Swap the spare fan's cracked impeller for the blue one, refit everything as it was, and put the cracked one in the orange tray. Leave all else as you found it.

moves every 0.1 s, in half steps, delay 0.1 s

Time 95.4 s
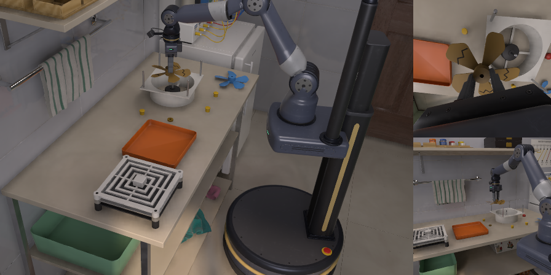C535 R474720675500600500490500599034e553635659

R497512392500492500500
R497520394498492500500
R497528398498492500500
R497536398500492500500
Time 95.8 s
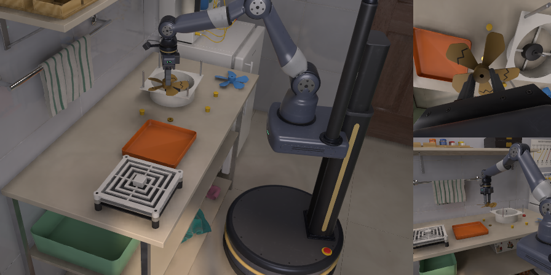C535 R473723649500600500483500599034e551635648

R497538398500492500500
R497538402498492500500
R497538402498492500500
R497540400500492500500
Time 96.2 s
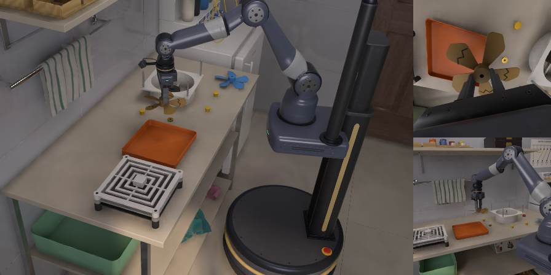C535 R472732627500600500477500597034e547640637

R497538406500492500500
R499540428
R500544450498496502500
R501540478
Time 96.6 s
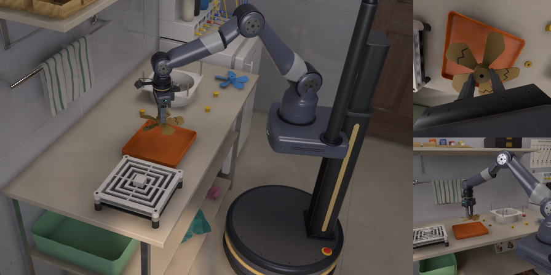C535 R471740610501600501473500596034e544645630

R504532494
R502522502500500500500
R502514504
R502510502
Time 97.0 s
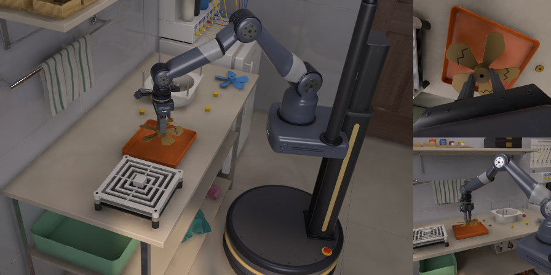C535 R471748607500600500472500596034e541648628

R502504502
R502500502
hold
hold
hold
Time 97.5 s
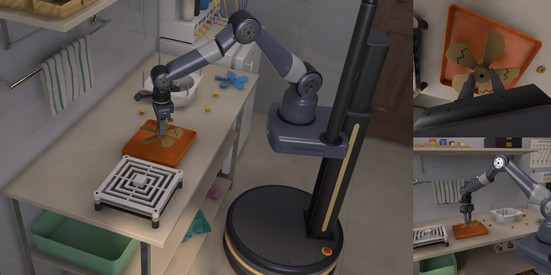C535 R471749607500600500472500596034e541649628

hold
R502496504
hold
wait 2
R500524506
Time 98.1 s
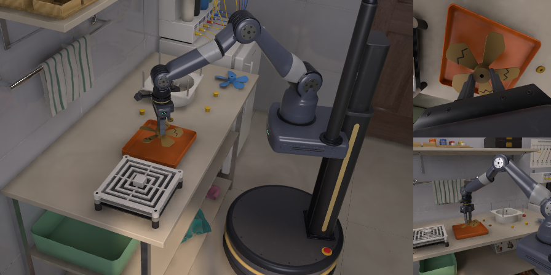C535 R471749608500600500472500596034e541648628

R501548512
R500554510
R502546504
R502534502
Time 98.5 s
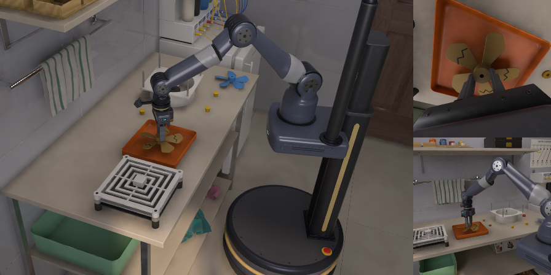C535 R470759609500600500472500596034e538652628

R502526502
R502514502
hold
hold
R502504502500500500520
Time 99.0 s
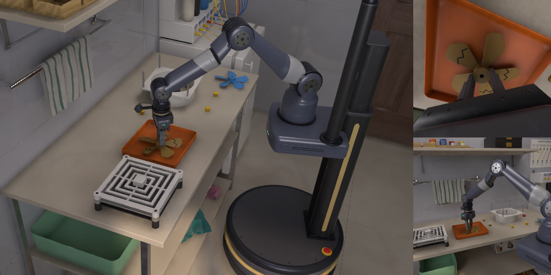C535 R470763609500600500471500596034e536655627

hold
hold
hold
hold
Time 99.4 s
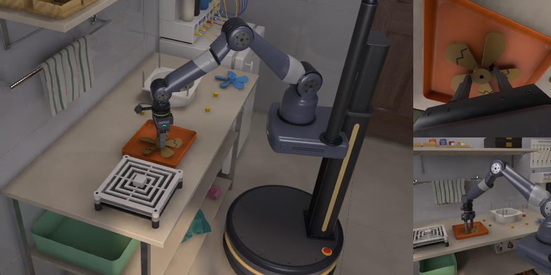C535 R470764609500600500471500596054e536655627

hold
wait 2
R504466506
R509436516500502500500
R524428543500508500500
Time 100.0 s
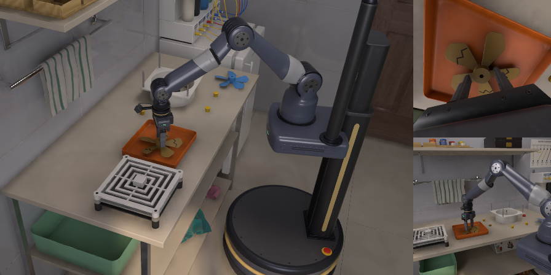C535 R471761609500600500471500596054e537654628

R539442570500514500500
R546446586500518500500
R548452586500516500500
R548452588500516500500
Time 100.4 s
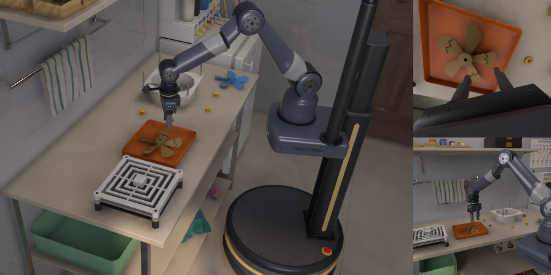C535 R478748622500600500480500598054e545642635

R548452586500516500500
R548452588500516498500
R548452590500516498500
R546454586502516500500
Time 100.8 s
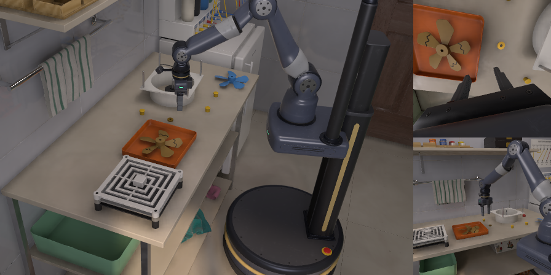C535 R489737643500600499494501600054e559629647

R548454586502516500500
R548456588500518500500
R548462590500518500500
R551474594500516498500
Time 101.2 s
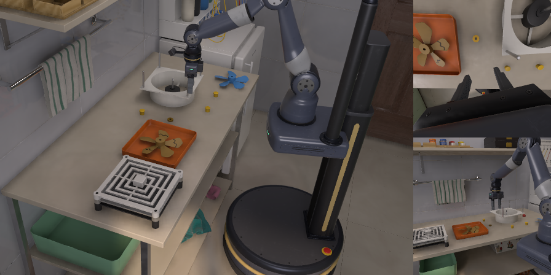C535 R498728659500600500505500600054e568624652

R553488594502516498500
R551502594502516500500
R552514592500516500500
R550522592500516500500
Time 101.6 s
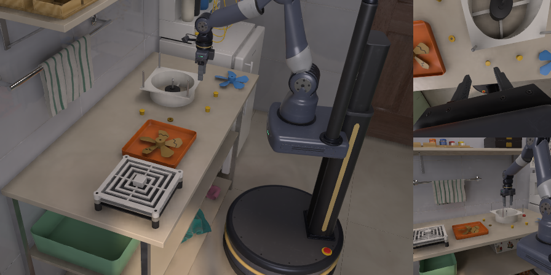C535 R510726682500600500519500598054e577621660

R551526594502516500500
R550526592502516500500
R550528592502516500500
R551528594502516500500
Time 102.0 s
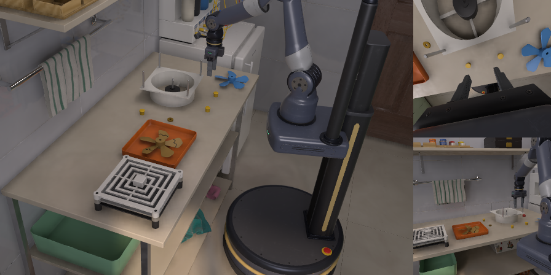C535 R520731699500600500529500596054e578622666

R551528594500516498500
R551526594500518500500
R550526592502518500500
R550526590502516500500
